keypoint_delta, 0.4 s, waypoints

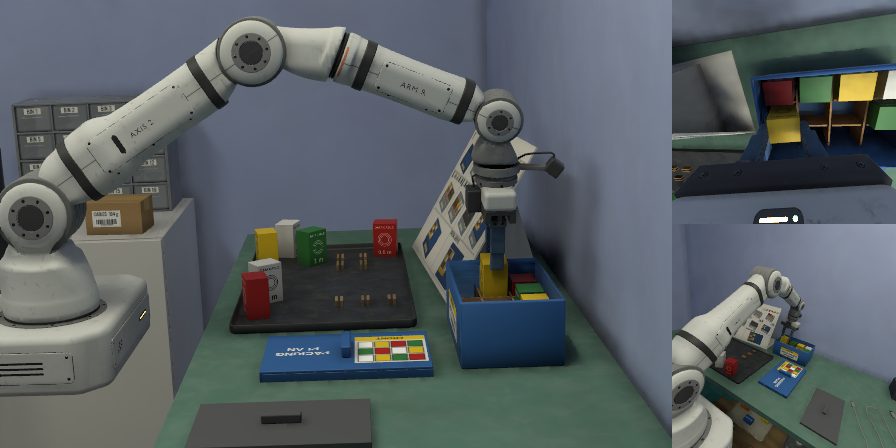R 230 405 1549, -1 99 14, -2 14 -99, 44. Base. Camera 520, -1 22 98, 100 4 0

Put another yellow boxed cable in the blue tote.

R499527507502505484503499502 B499500500
